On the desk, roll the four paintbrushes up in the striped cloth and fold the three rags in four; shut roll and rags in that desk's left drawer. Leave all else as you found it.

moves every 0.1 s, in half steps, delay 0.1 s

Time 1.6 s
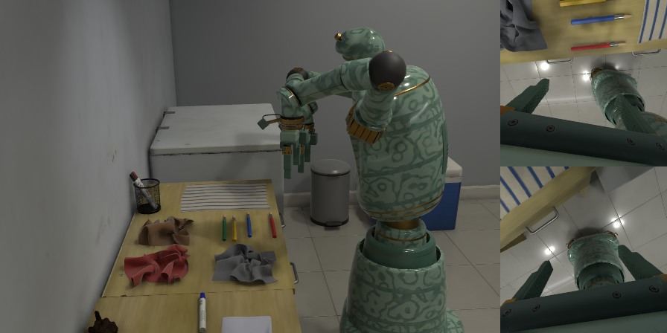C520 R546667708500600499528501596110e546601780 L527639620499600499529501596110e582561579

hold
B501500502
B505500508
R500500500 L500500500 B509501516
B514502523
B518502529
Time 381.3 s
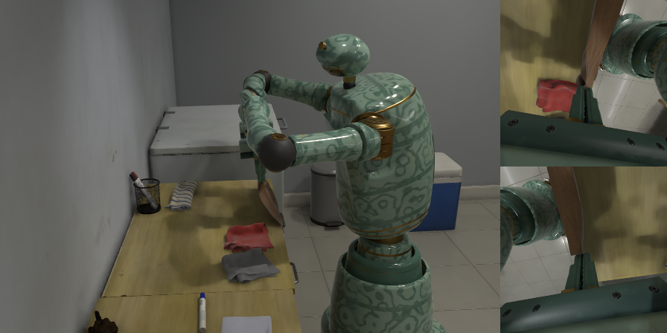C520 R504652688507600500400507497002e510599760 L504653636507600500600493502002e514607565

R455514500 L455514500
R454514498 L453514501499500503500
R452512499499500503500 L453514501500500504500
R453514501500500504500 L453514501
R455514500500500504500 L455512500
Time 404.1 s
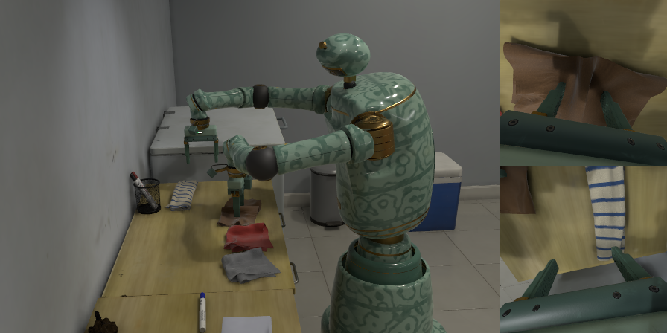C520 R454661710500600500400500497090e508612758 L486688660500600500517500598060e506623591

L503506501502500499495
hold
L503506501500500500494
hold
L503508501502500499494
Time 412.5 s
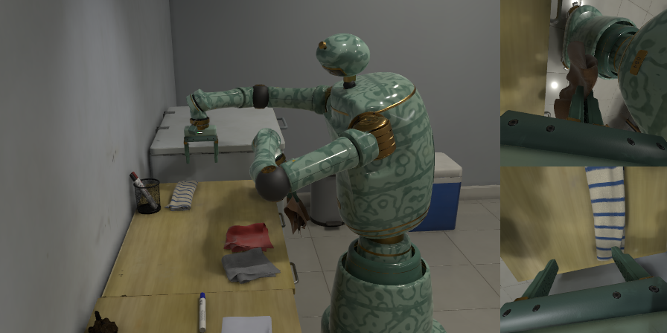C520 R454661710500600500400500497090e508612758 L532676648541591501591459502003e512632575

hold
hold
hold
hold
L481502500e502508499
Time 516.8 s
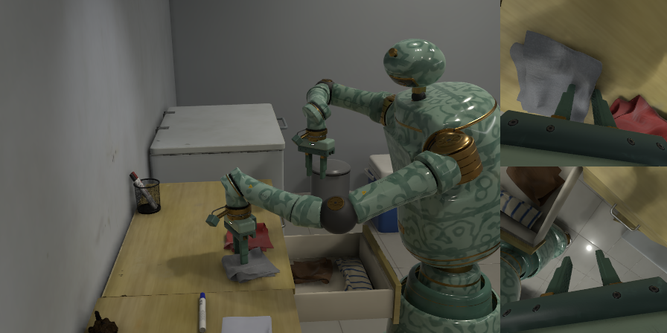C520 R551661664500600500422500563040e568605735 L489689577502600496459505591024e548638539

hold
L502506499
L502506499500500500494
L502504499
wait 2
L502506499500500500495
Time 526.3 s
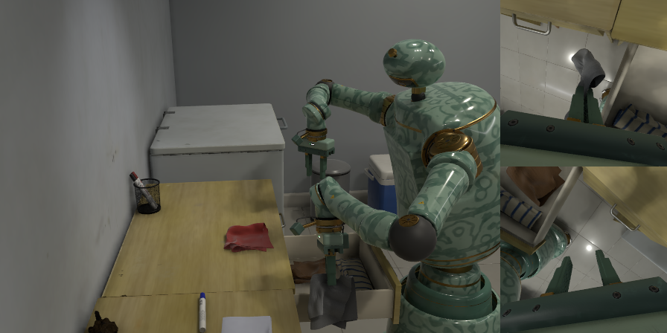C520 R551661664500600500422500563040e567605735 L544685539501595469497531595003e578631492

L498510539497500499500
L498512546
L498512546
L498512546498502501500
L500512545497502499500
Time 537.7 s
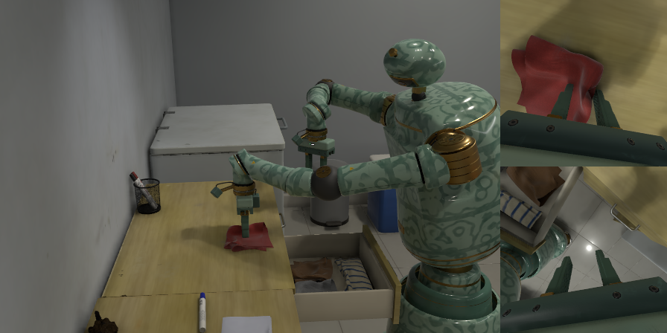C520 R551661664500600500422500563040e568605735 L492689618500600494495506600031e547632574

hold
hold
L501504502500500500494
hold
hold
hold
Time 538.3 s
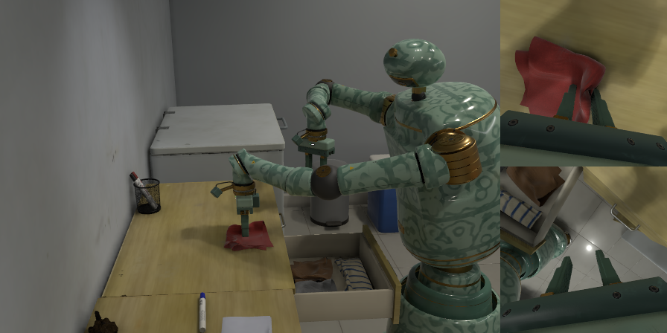C520 R551661664500600500422500563040e568605735 L492689618500600494496506600025e547632575

L503506501502500499495
hold
L502504499
hold
L502504499500500500493
hold
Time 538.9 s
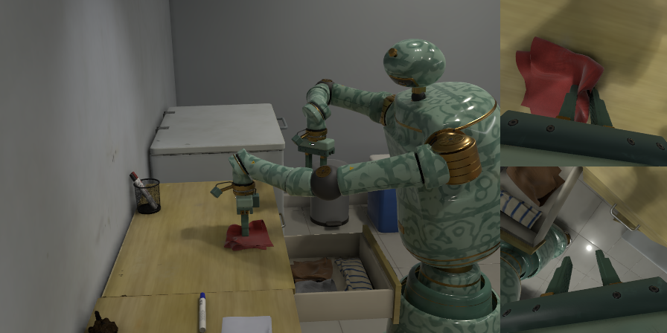C520 R551661664500600500422500563040e568605735 L492688618500600494496506600015e547632575

L502506499
hold
L502504499502498499495
hold
L501506497500500500500
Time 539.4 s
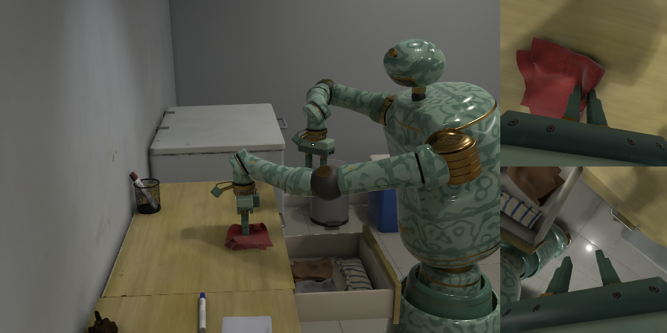C520 R551661664500600500422500563040e568605735 L492688618500600495495505600011e547632574

hold
L502504499500500500496
hold
L501506497
hold
L501504497500500500497
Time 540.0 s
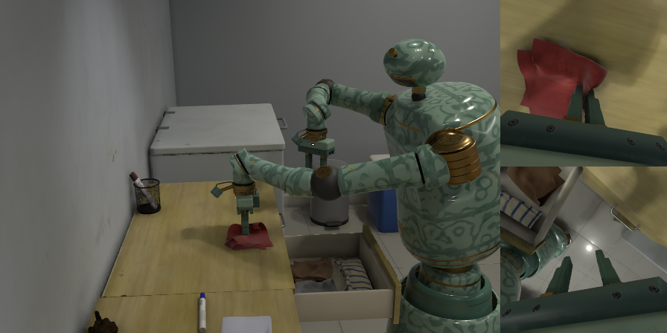C520 R551661664500600500422500563040e568605735 L492688618500600495495505600006e547632574

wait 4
L502506499
hold
L502504499
hold
hold
L501492497
L501486494
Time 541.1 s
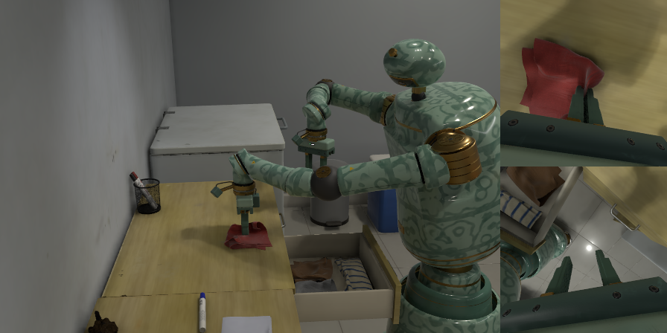C520 R551661664500600500422500563040e568605735 L492688618500600495495505600004e547632574

L503480493
L503478493499502498500
L503476493
L503474493
L501470490
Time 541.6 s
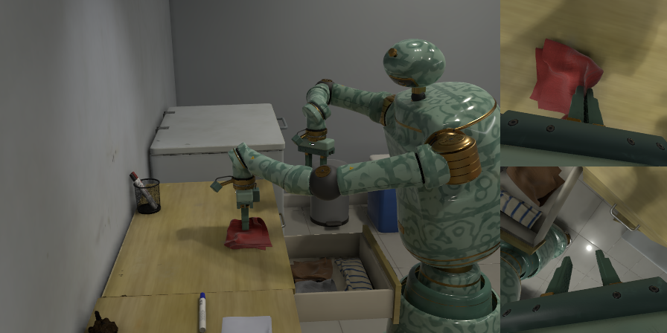C520 R551661664500600500422500563040e568605735 L492683617500600494496506600003e546631572

L502468487
L505466485499500498500
L505464485
L505462485497500499500
L504462483
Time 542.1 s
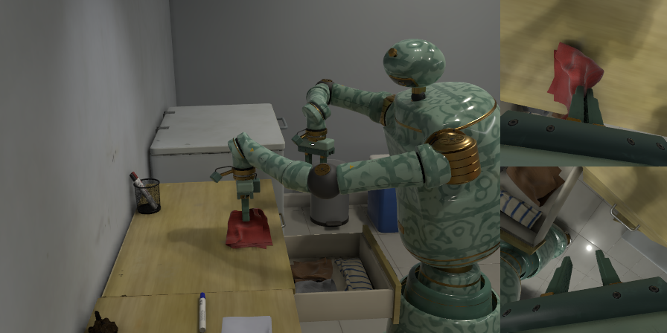C520 R551661664500600500422500563040e568605735 L493674613501600494496506600003e545628567

L505464485
L504464483497500499500
L505464485
L505464485
L504464483
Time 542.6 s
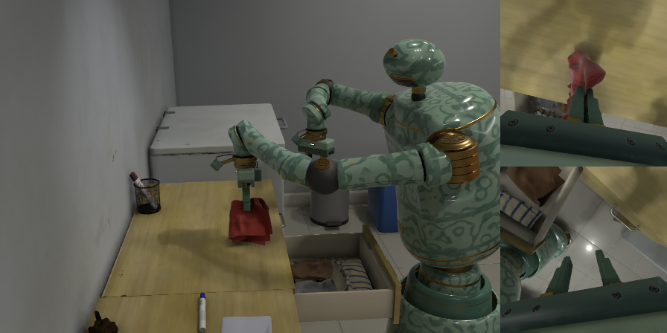C520 R551661664500600500422500563040e568605735 L494664609500600492496508600003e543623563

L502466485497500499500
L502478492
hold
hold
hold
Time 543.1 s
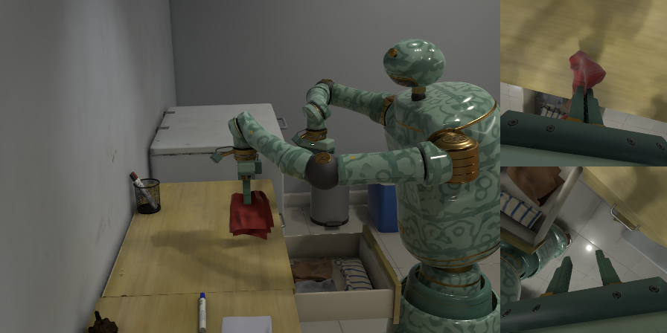C520 R551661664500600500422500563040e568605735 L494658607501600491496509600003e543619560

hold
hold
hold
L502498499
hold
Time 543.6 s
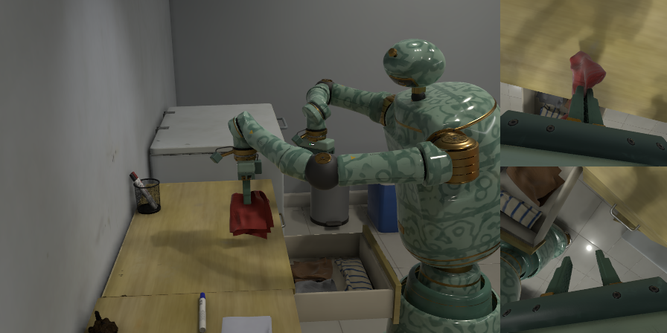C520 R551661664500600500422500563040e568605735 L494658607501600491496509600003e543619560

hold
hold
hold
hold
hold
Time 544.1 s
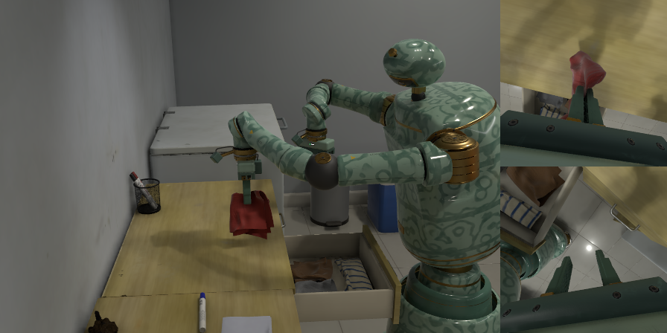C520 R551661664500600500422500563040e568605735 L494658607501600491496509600003e543619560

hold
L503500498
L517500478
L532498457
L539500445497500499500
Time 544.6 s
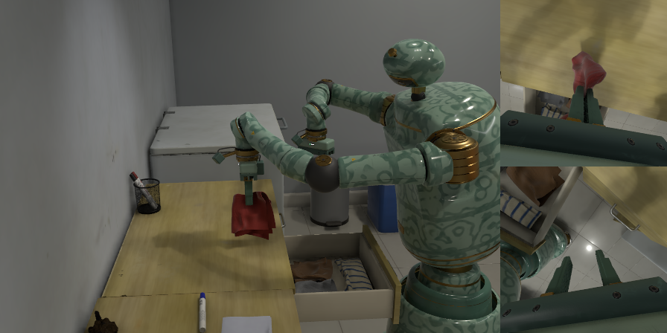C520 R551661665500600500422500563040e568605735 L496658604500600491496509600003e542619557

L542500446
L540500447496498498500
L542498446e511500437
L542498446
L540500447498500497500
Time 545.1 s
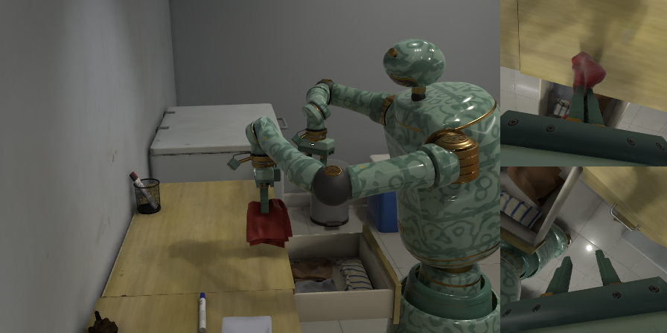C520 R551661664500600500422500563040e568605735 L507658590500599489495511599003e544619537

L540500447496500498500
L537500446
L540498447e523480441
L540498447496498498500e525480442
L540500447
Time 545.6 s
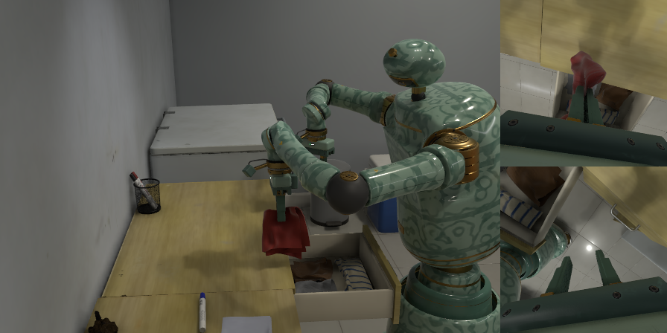C520 R551661664500600500422500563040e568605735 L517659576500599488495512599003e550617521

L540500447
L538500448497500499500
L538498448
L538498448
L540500447497500499500
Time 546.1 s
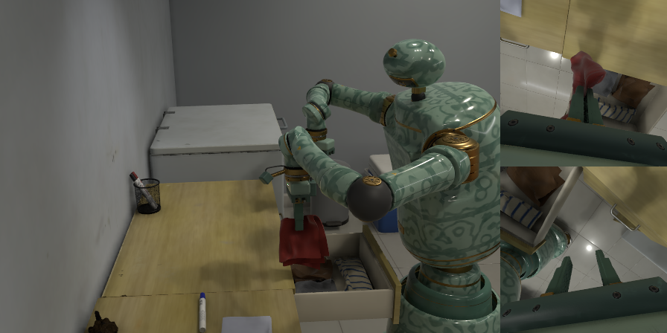C520 R551661664500600500422500563040e568605735 L528659561501599486495514599003e559615506

L538500448
L538500448496498498500e541502460
L538500448
L537500449497500499500
L535504455
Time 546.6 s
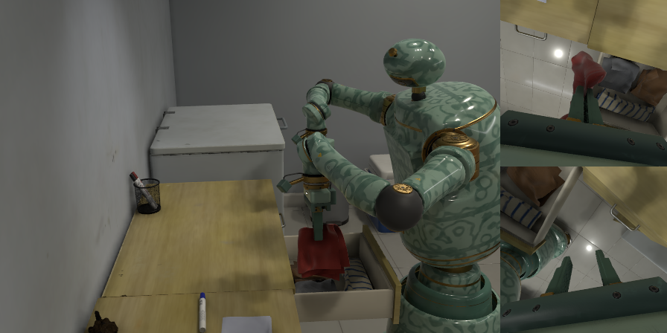C520 R551661664500600500422500563040e568605735 L538659547501599484494516599003e571615494

L530510461497500499500
L520520471494500499500
L513528483493502500500
L506538491493502500500
L504542495493502500500
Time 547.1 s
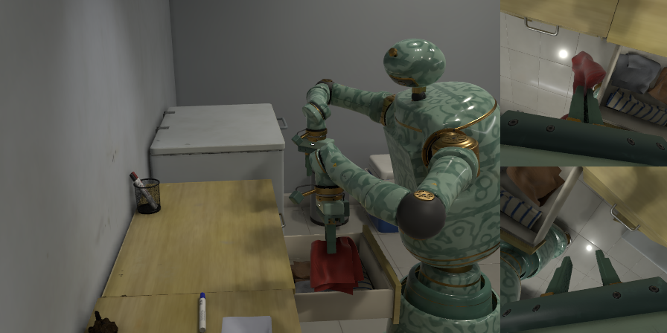C520 R551661664500600500422500563040e568605735 L544664539501598480495520598003e580617488

L502544496493502500500
L501544497493502500500
L499544498491502501500
L500544500491502501500
L501540502494502501500e495530510
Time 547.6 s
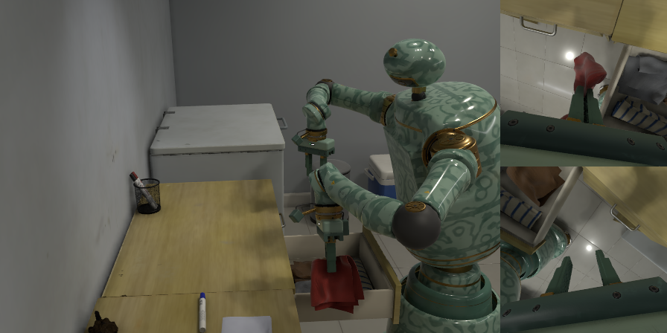C520 R551661664500600500422500563040e568605735 L544677538501596472497528596003e578623489

L501534506494502501500e491530512
L501526516
L501520525497500499500
L500516531497500499500
L498510534
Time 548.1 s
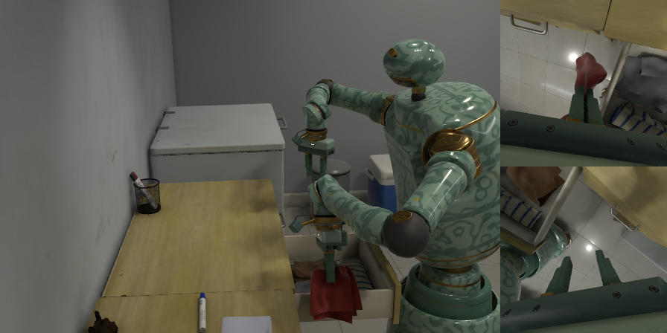C520 R551661664500600500422500563040e568605735 L544685542501595468498532595003e575629493

L499508536498500501500
L499510536
L499510536497500499500
L499510536
L500510538
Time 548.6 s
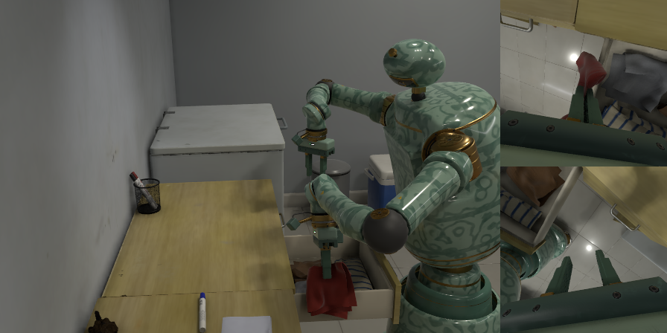C520 R551661664500600500422500563040e568605735 L543688552501594466498534594003e566631501

L500508535
L501504521498500501500
hold
hold
hold
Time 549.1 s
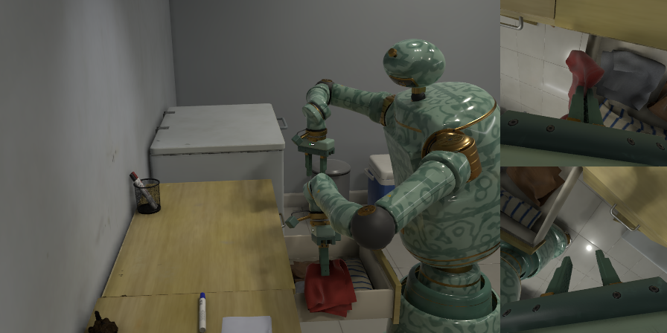C520 R551661664500600500422500563040e568605735 L543690558501594465498535594003e561632507

L500500500
hold
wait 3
L499508514
L498520527497500499500e487522529
L497526533
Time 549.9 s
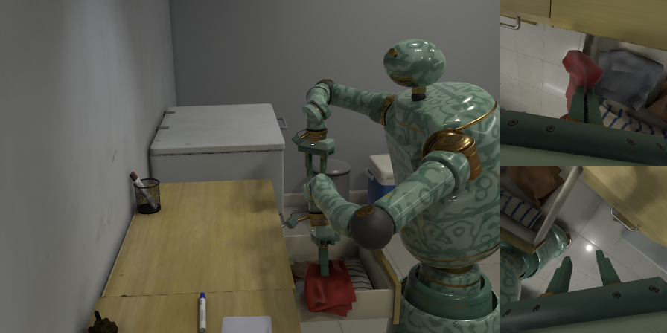C520 R551661664500600500422500563040e568605735 L543691560501594465498535594003e561633508

L498524534498500501500
L499524533498500501500
L498524532
L498524532498500501500
L497524530
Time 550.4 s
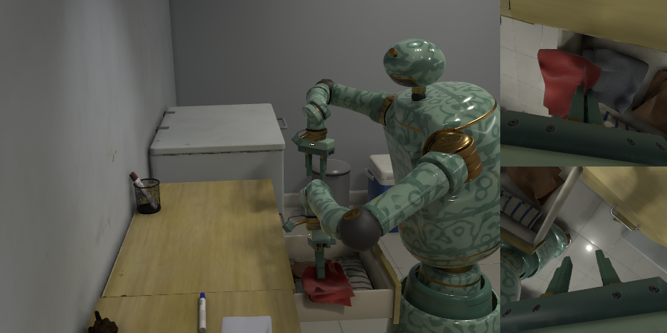C520 R551661664500600500422500563040e568605735 L542699569501593463498537593003e557638518

L498522527
L499520524500500500500
L498520523
L498520520
L500520519e503524520
